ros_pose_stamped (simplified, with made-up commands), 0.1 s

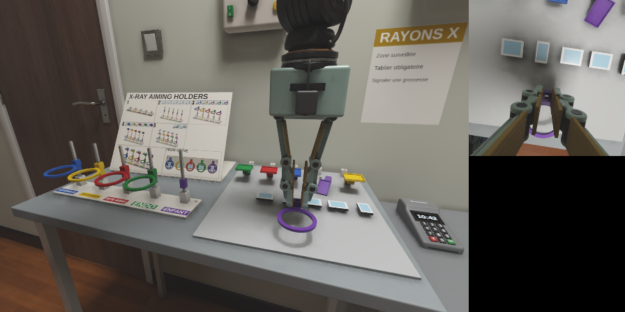R 549 -399 72, 1 -1 -100, 4 -100 1, 15. Camera 135 -400 284, 90 30 -31, 31 -95 -1
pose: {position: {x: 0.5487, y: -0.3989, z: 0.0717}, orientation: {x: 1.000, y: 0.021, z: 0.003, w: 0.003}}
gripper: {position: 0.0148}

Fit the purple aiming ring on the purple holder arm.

pose: {position: {x: 0.5485, y: -0.3551, z: 0.0986}, orientation: {x: 1.000, y: 0.026, z: 0.001, w: -0.003}}
gripper: {position: 0.0000}
